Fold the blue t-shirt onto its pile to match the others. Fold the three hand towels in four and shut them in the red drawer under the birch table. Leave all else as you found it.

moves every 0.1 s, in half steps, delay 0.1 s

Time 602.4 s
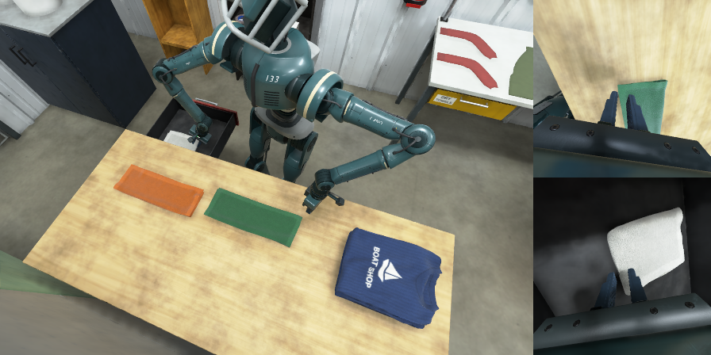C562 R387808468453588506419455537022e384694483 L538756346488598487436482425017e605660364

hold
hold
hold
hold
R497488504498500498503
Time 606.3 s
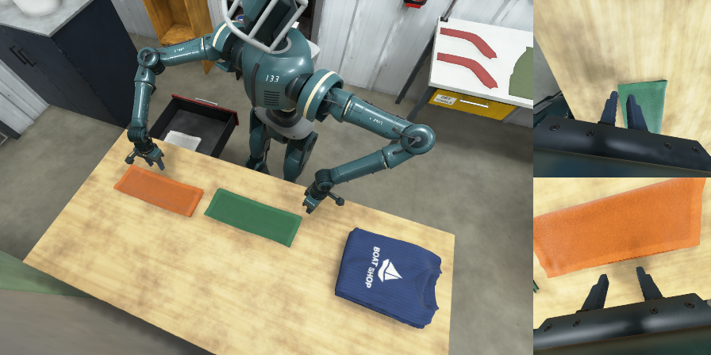C562 R365759399498600492407501536050e381675471 L538756346488598487436482425017e605660364

R482540434
R487548457
R490552474
R494548489
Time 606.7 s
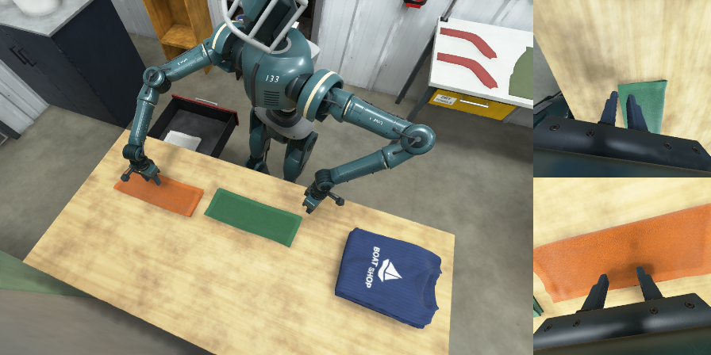C562 R362767385498600492407501536050e387683454 L538756346488598487436482425017e605660364

R497540493
R498522498
R500508500500500502500
hold
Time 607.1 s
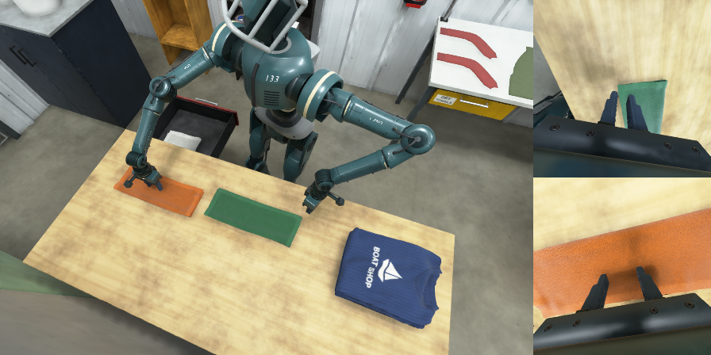C562 R361775383498600492407501536050e391689450 L538756346488598487436482425017e605660364

hold
R498506500504500499500
R498512500507498497500
R500516500509498497500
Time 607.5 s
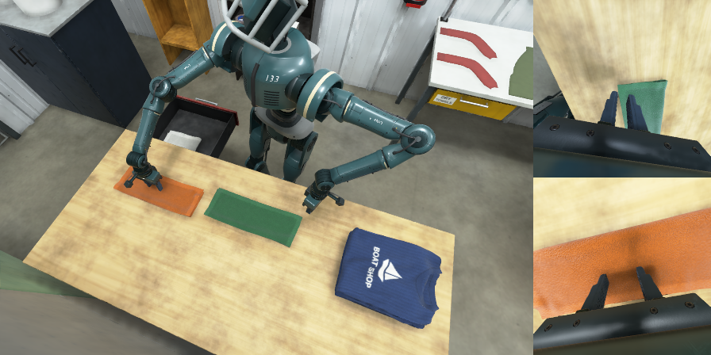C562 R361775383497600493407500536050e391689449 L538756346488598487436482425017e605660364

R498516502508500499500
R500510502506500499500
hold
R500500500
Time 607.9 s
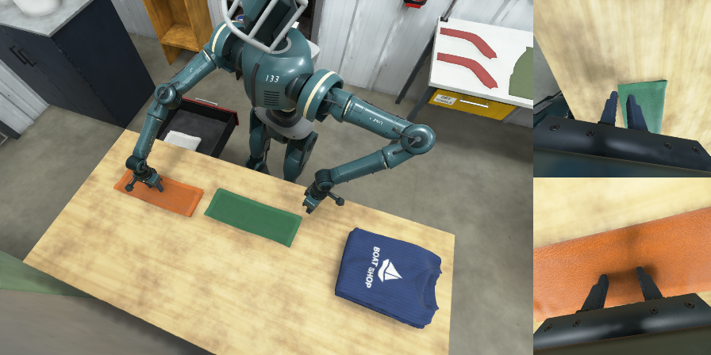C562 R361778384499600498407500536050e396692443 L538756346488598487436482425017e605660364

hold
hold
R500504500
R500506500
R500508500
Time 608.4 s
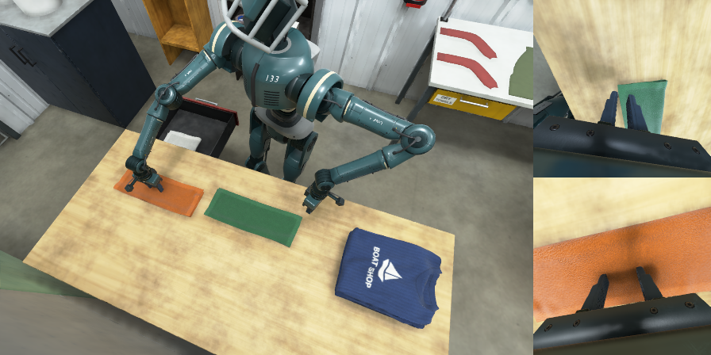C562 R361779384499600498407500536050e396692443 L538756346488598487436482425017e605660364

R500508500
R500508500
R500508498
R500508498
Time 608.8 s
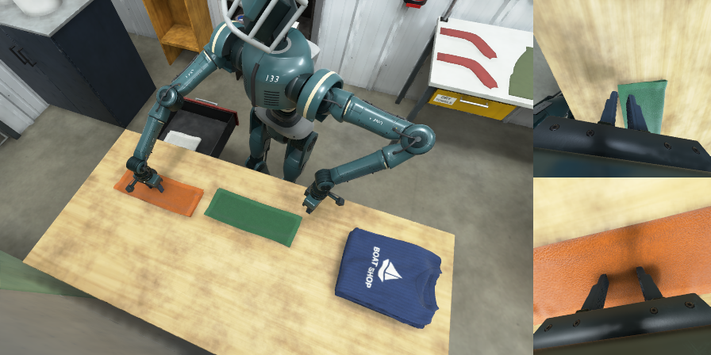C562 R361780384499600498407500536050e398694442 L538756346488598487436482425017e605660364

R500508500
hold
R500506500
hold
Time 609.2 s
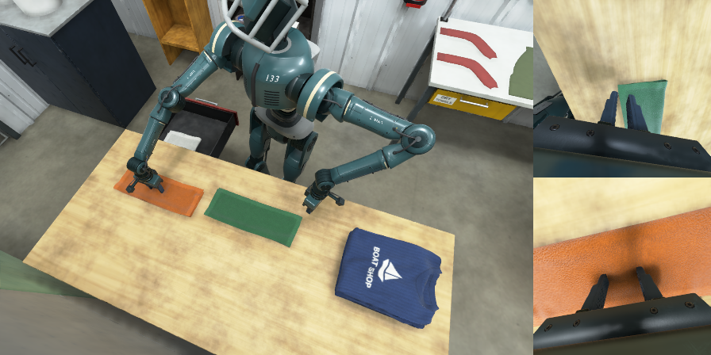C562 R361781384499600498407500536050e399695441 L538756346488598487436482425017e605660364

hold
R502506500500500500493
hold
R500508500
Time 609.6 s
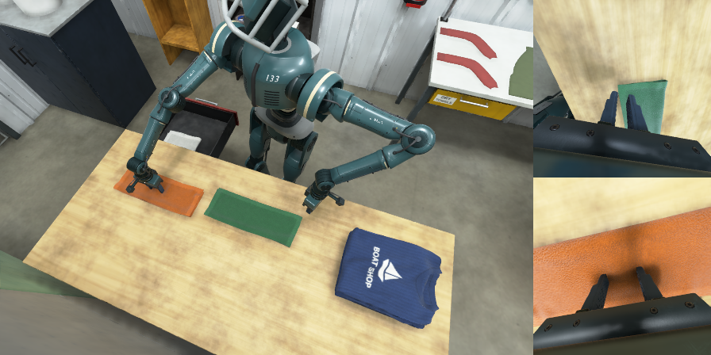C562 R361781383500600498407500536047e399695441 L538756346488598487436482425017e605660364

hold
R500506502500500500494
hold
R500508502502500500493
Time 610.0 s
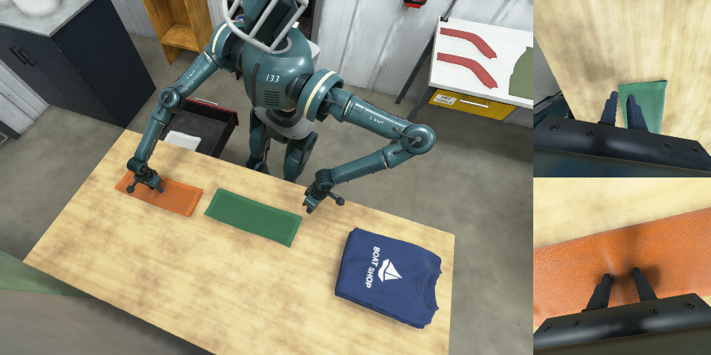C562 R361781383500600498407501536038e399695441 L538756346488598487436482425017e605660364

hold
hold
hold
R500508502500500500494
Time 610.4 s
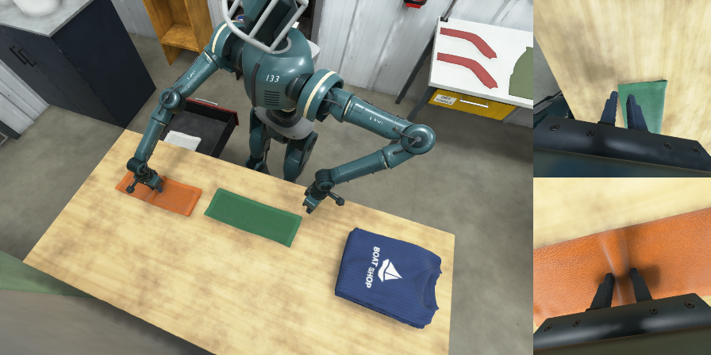C562 R361781383500600498407500536031e400695440 L538756346488598487436482425017e605660364

hold
R500508502500500500493
hold
R501508504500500500493
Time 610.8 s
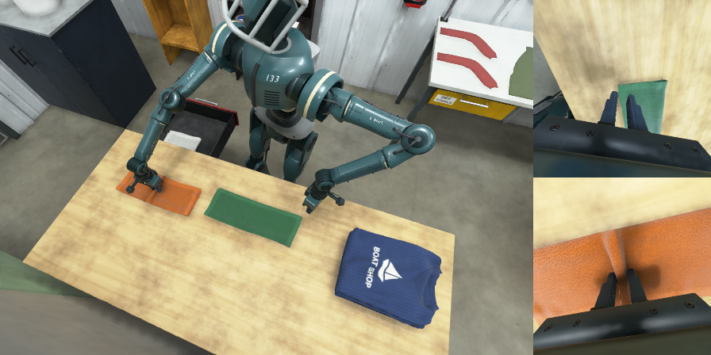C562 R361781383500600498407500536020e400695440 L538756346488598487436482425017e605660364

hold
R502508502502500500493
R502508502502500500493
R502510502500500500494
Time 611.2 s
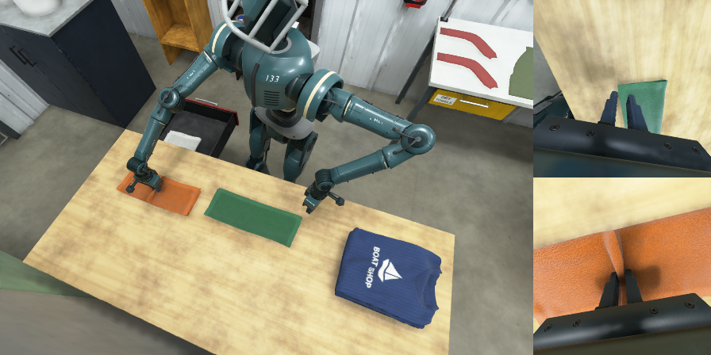C562 R361781383499600498407500536013e399695441 L538756346488598487436482425017e605660364

R502508502500500500494
R502508502500500500494
hold
hold
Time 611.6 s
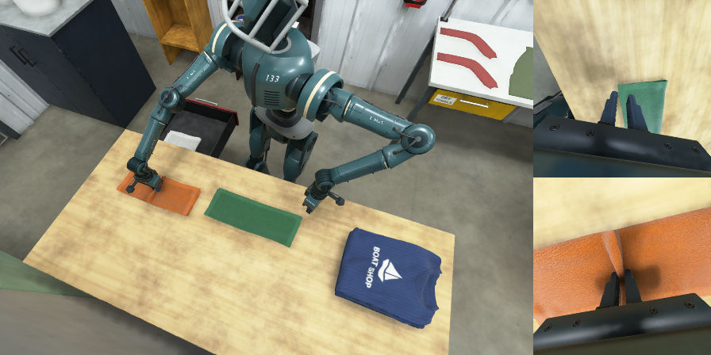C562 R361781383499600498407500536011e399695441 L538756346488598487436482425017e605660364

hold
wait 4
R502496500
R504486503
R502472502
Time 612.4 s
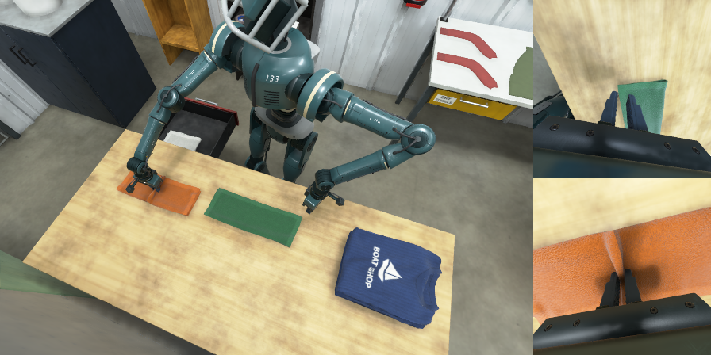C562 R361781383499600498407500536011e398694441 L538756346488598487436482425017e605660364

R502456502500500498500
R502442502502500498500
R500434502
R500432502
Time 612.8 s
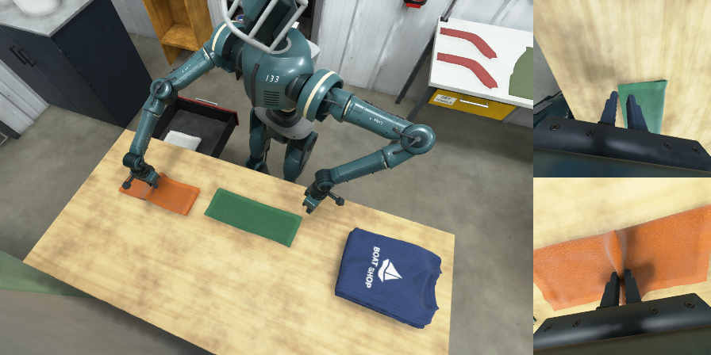C562 R361770384499600499407500536011e393688446 L538756346488598487436482425017e605660364

R500432502
R500430502
R500430502502500498500
R500430500
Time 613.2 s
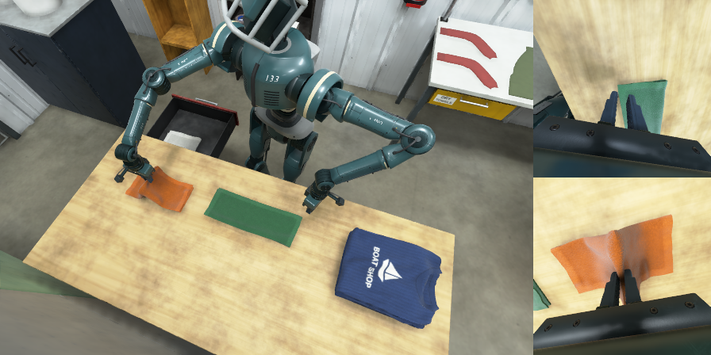C562 R361756384499600499407500536011e388679451 L538756346488598487436482425017e605660364

R502432500502500498500
R502432502
R499430504
R499428508
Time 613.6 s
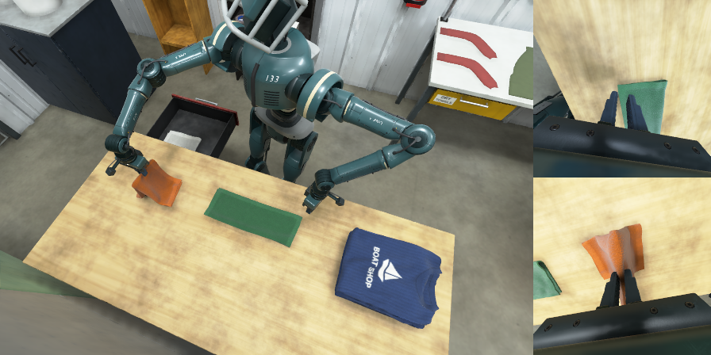C562 R361741384500600500407500536011e386672453 L538756346488598487436482425017e605660364

R498426514
R498438522
R497450530
R496466538
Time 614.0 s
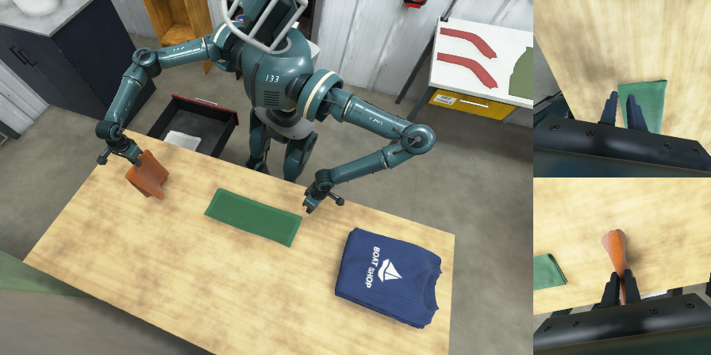C562 R361727388500600500406500535011e384664458 L538756346488598487436482425017e605660364

R494478548
R494488562
R493490570
R492492578
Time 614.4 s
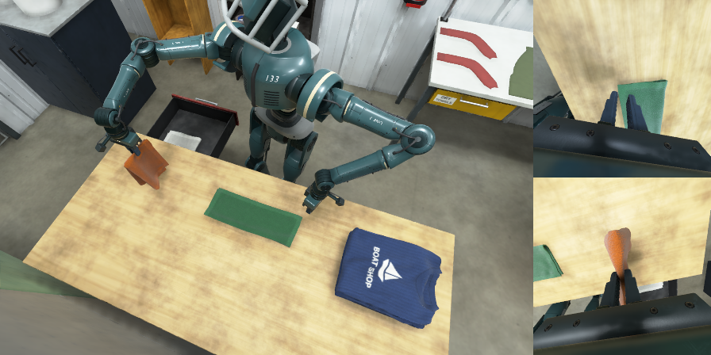C562 R360722399500600500406500535011e381661469 L537756346488598487436482425017e605660364

R492494578
R492496576502500498500
R492498574e501496567
R493500570e504496563
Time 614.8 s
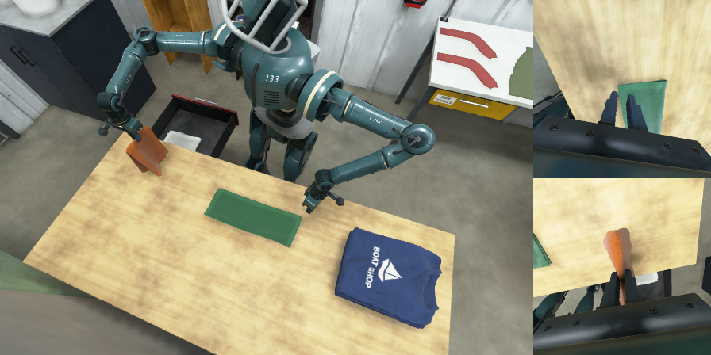C562 R358721415500600500406500535011e379661485 L538756346488598487436482425017e605660364

R491500569e506498562
R489500567
R489500567
R491502567
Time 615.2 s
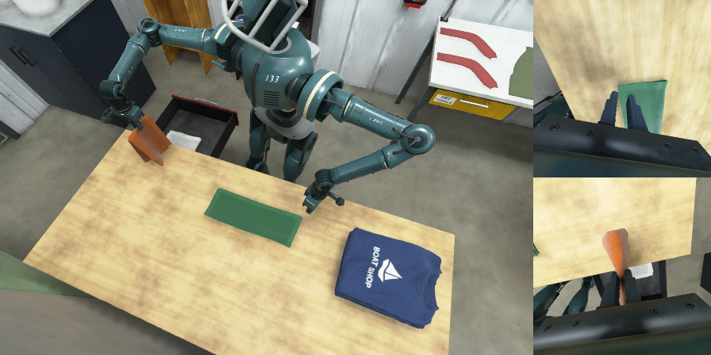C562 R356721430500600501406500535011e380661499 L538756346488598487436482425017e605660364

R491502569
R489502567
R489502569
R491502567
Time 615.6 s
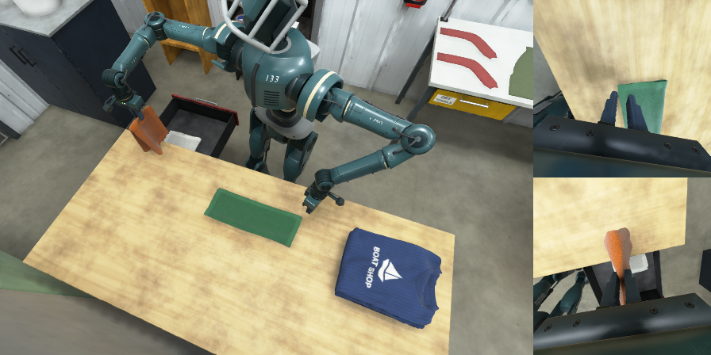C562 R354722444500600500406500535011e384662511 L538756346488598487436482425017e605660364

R491502567
R491502567
R493502568
R493502568
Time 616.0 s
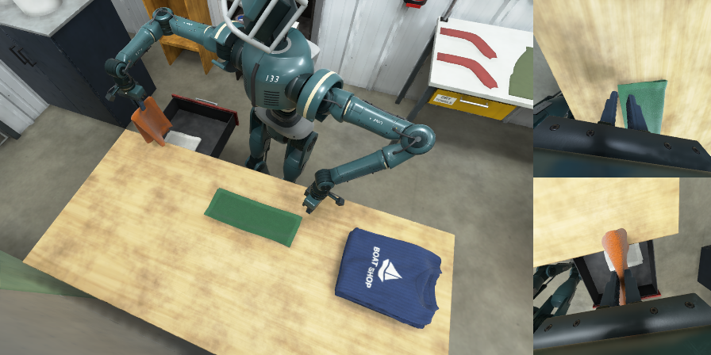C562 R352722459500600501406500535011e388665522 L538756346488598487436482425017e605660364

R493502570
R493504570
R495506568
R495506568
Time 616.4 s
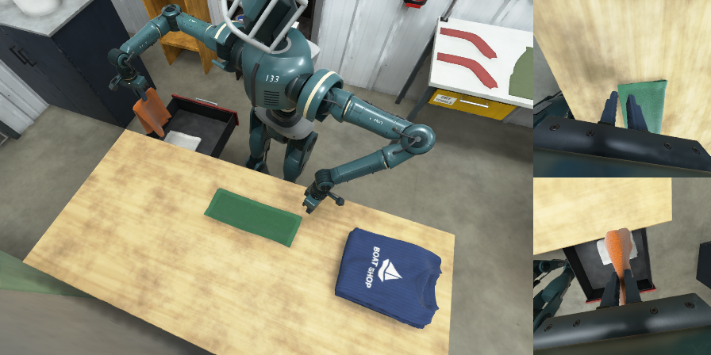C562 R350723474500600500406500535011e395667532 L538756346488598487436482425017e605660364

R495506568
R495506568
R497508568
R497508568e536518530
